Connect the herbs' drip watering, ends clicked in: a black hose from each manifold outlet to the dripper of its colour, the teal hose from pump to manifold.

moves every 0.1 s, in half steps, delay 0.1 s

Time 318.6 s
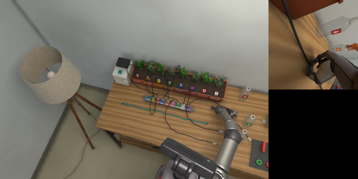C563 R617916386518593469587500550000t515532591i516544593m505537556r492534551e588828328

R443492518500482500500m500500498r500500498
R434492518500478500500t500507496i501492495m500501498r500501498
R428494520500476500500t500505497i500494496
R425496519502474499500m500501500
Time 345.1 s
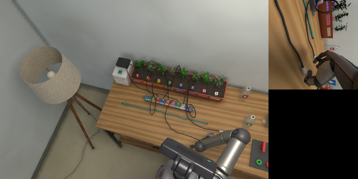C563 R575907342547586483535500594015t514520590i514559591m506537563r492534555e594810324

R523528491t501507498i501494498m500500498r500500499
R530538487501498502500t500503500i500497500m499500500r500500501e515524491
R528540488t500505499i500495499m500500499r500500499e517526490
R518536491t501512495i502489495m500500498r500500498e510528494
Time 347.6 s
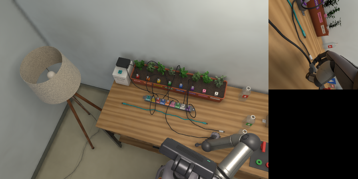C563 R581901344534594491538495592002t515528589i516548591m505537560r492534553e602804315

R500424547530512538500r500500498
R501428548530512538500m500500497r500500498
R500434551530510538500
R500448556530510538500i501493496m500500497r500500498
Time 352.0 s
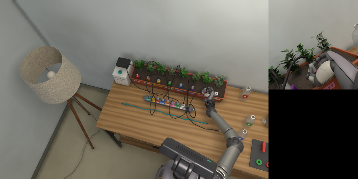C563 R571882432445524580583501556003t515527590i515548591m505538552r492536547e593843319

R497508499t501509496i502492495
Rt501511495i502490494
Rt501512495i502489494
Rt500514494i501487493
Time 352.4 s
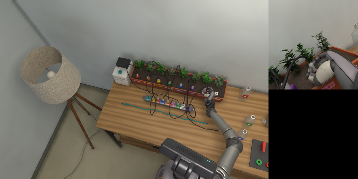C563 R571883432445524580583501556002t516528590i517547591m505538552r492536547e592843319

Rt500515493i501486492
Ri501486491
R497506499t501518490i502483488
R496512498496498498500
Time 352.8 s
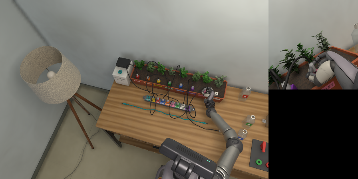C563 R571883432445524580583501556002t516528590i516547591m505538552r492536547e592843319

R495516496492498495500t502518489i504483487
R495520496t502518490
R494522494493500497500i504482487
R494526494
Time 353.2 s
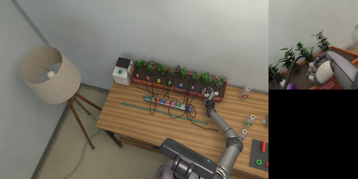C563 R571884432446527580583500556001t517529589i515548591m505538552r492536547e592842320

R491528493
hold
hold
hold
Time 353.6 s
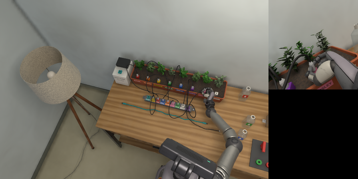C563 R571885432446527580583500556001t518529589i515548592m505538552r492536547e592843320

R493514497496498500500t499511495i502488493
R496504498t500502499i501497499
R497496499t500499500i500501500
R498490501t500497500i499502500
R498480501499500498500t500496500i499503499
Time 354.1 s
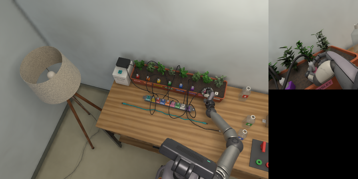C563 R571885432446529579583501556003t519528589i516549592m505538552r492536547e593842320

R498474501497500495500t499496501i499503500
R498470501t499497500i499502500
R498474501494500494500t499500500i499503500m500499503r500499502
R500480500t498501500m500499505r500499504
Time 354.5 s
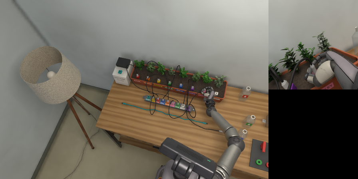C563 R571882432446531578582500557009t518524590i515553592m505538552r492536547e594839320

Rt498501501r500499504
R499494498t498500501m500500505r500499505
Rm500500505r500499504
Rr500499504
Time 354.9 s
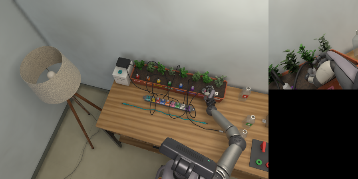C563 R571880432447533578583500557009t516524590i515555592m505536558r492535552e595836321

Rt499500500m500500503
hold
hold
R497498499t500505500i501495500
hold
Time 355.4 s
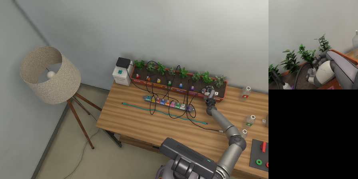C563 R571879432447533578583500557009t515524590i515555592m505536562r492534555e595836321

Rt500504500i500495500
Ri500495500
Ri500495500
Rt500496500i501495500
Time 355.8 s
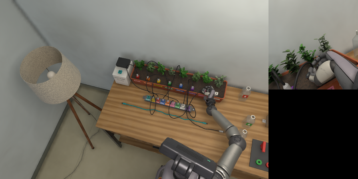C563 R571879432447533578582500557001t515529591i515548592m505536562r492534555e595836321

R497498499i501495500
Ri501495499
Ri501495499
Rt500501500i500497499
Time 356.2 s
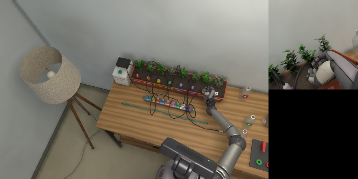C563 R571879432447533578583500556002t515525591i516543592m505536562r492534555e595836321

Rt500506498i500496497m500500499r500500499
Rt500503500i500497499m500501500r500499500
Rt500506500
Rt500506500i500499500m500500501r500500501
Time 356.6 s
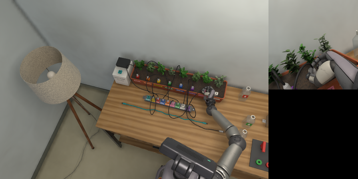C563 R571879432447533578582500557000t515527590i516541592m505537562r492534555e595836321

Rt500502499
Rt501508496i502492494m500500499r500501499
Rt501511494i502489492m500500497r500500497
Ri502490493
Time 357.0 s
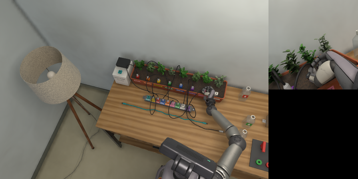C563 R571879432447533578582500557000t515528591i516542592m506537562r492534555e595836321

Rt501510495m500500497r500500498
Rm500500497r500500498
Rr500500498
Rm500500497r500500498
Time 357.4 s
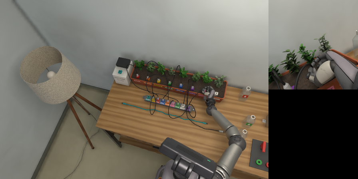C563 R571879432447533578582500557000t515529590i516541592m506537558r492534552e595836321

Rr500500498
R499502498m500500497r500500498
R500506500r500500498
R501510502m500500498r500501498
R501512502t501511495i502490493m500501498
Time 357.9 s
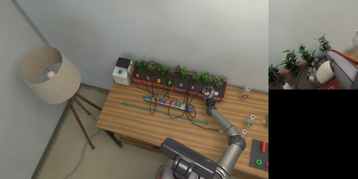C563 R571880432447533578582500557000t515529590i517541591m506537554r492534549e595836321

R501516502t501513494i502488492r500501499
R498520501t502515493i503487491r500501499
R498524501t501516491i503486489e493522497
R497528499t502518490i504484487r500501499
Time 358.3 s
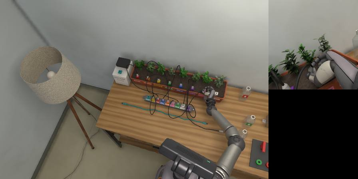C563 R571880433447532578583499556000t515529590i516541591m506538553r492535548e594837321

R497532499t502519489i504483486
R497534499t502519490i504483487
hold
hold
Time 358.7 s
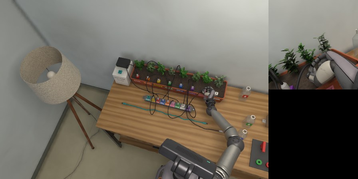C563 R571881433447532578583499556000t516529589i517541590m506538553r492536547e593839321

hold
R497516499i504484488
R497508499t501513494i502491493m500500502r500499502
R497500499t499501500i499506500m500499504r500499504
R500492496t499492502i498516502m500498507r500497506
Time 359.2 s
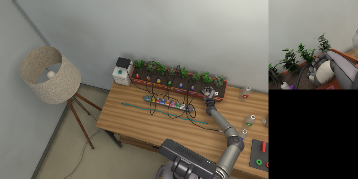C563 R571881433447533578583499556000t516529589i517541590m506538553r492536547e593838321

R514478480t499490502i498518502m500499507r500498506
R528462460t499489502i498515501r500499505
R539442440t499495500i499506500m500501503
R544426430501498497500t500499500i500501500
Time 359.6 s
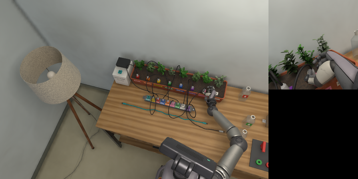C563 R573879430447533578583500556014t514521591i514558592m506536561r492533554e598835318

R542418422495496491500i500499500
R537420417488494484500t500501500i500499500
R528438418482490474500i500499500
R517460420478488467500
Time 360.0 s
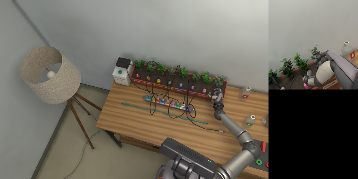C563 R580866418447537576582498558016t514520591i514559591m506537562r492533555e609824308

R512476426476486463500
R509482429473486463500
R510474434472486461500
R507466438472486461500e497412464
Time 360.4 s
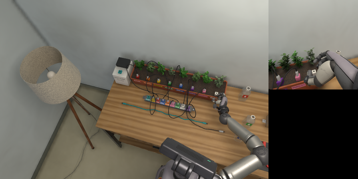C563 R583862405451556567576491564015t514520591i514559591m506537562r492533556e614810299

R504462444472486461500
R503468450472486461500
R503488454472486461500
R501512455472486461500
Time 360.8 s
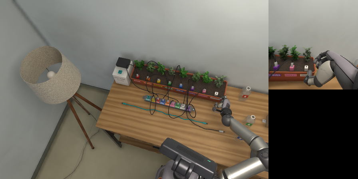C563 R585857395461575553568485572015t514520591i514559591m506537562r492533556e613795294

R501532455474486460500
R499542452474486460500
R499540447474486460500
R497536441472486461500e472464512
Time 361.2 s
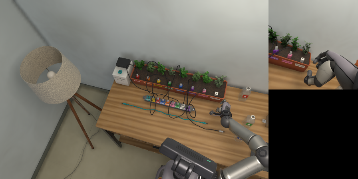C563 R586861387476590538558482579015t514520591i514559591m506537562r492533556e608786294

R496534439472486461500
R496534439472486461500
R496540446472486461500
R496546454475488461500
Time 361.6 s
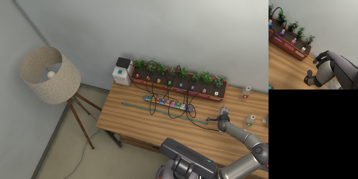C563 R586867377495598522548483586015t514520591i514559591m506537562r492533556e604780296

R496554463475488461500
R495562468474486460500
R494568474472486461500
R494572478472486461500
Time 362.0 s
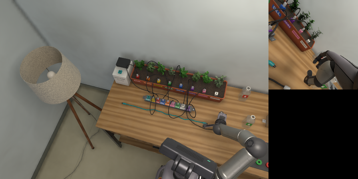C563 R586876369516598507538487592015t514520591i514559591m506537562r492533556e597778305

R495576480473486463500
R496580481475486461500e447550578
R500588481478488467500e457566572
R507594484482490474500e468578563
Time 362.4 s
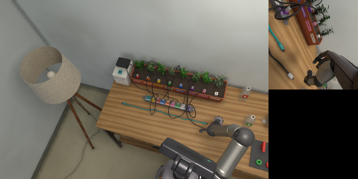C563 R587889365537593494528495596015t514520591i514559591m506537562r492533556e587783318

R514590485488494484500e484576547
R517576490e500570531
R512550493
R507526496
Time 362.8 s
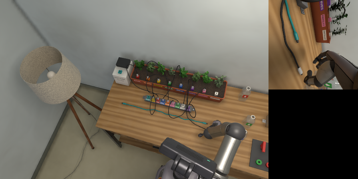C563 R589903363548587488524500597015t514520591i514559591m506537562r492533556e584795327

hold
hold
hold
hold
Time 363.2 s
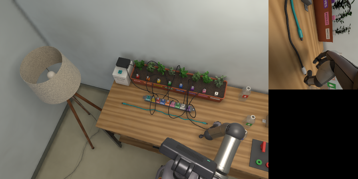C563 R590907362548587488524500597015t514520591i514559591m506537562r492533556e585798328

Re535518484
R497500499e567534465
Re590554449
Re593564440
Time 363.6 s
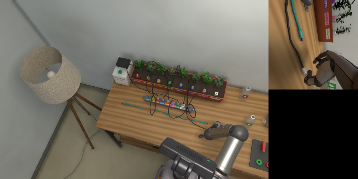C563 R590907362548587488524500597015t514520591i514559591m506537562r492533556e589800326

Re587574435
Re575576434
Re565580433
hold
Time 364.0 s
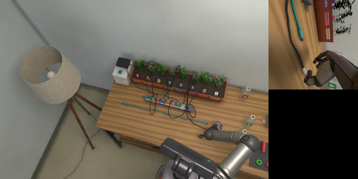C563 R590907363548587488524500597015t514520591i514559591m506537562r492533556e603811315

hold
hold
R496498500
hold
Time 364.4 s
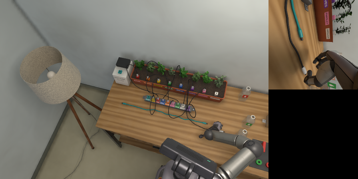C563 R590907362548587488524500597015t514520591i514559591m506537562r492533556e608818310

hold
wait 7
R511514496t500502500
R521530492499500498500t500505498i501495498m500500499r500500499
R529540490t500503500i500497500m500499500r500501500
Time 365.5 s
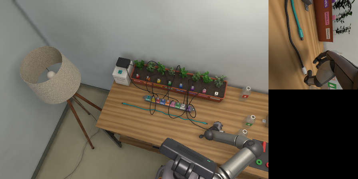C563 R591908362548587488524500597014t514521591i514559591m506537562r492533555e608818310

R527540491t500504499i500495499r500500499
R518536494t501511496i502490496m500500498r500500498
R510530497t500500499i500498500m499500500r500500501
R502520499t501505498i501494498m500500499r500500499
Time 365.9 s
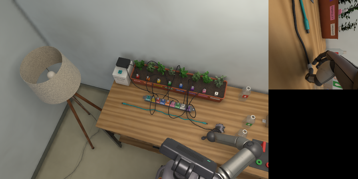C563 R595915361549586488524500597002t515529588i516550589m506536561r492534554e609821309

R499512498t500494502i499506503m500500502r500500501
Rt500496502r500500501
Rt500495503i499507503
hold
